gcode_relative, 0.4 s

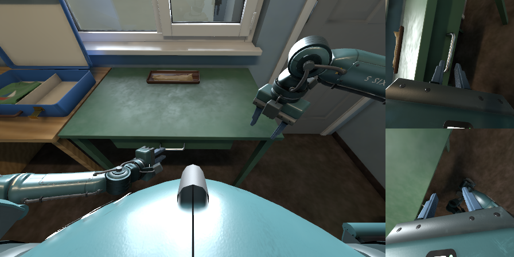R 380 -219 887, 0 1 -100, -76 -65 0, 60. L 401 131 696, 73 -40 -55, -59 1 -81, 24. Base. Head 0 50. Camera 107 0 1208, 65 0 -76, 0 -100 0

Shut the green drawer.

T2 G91 G1 X-24.4 Y27.4 Z38.0 A1.5 B6.5 C2.4 S69.9
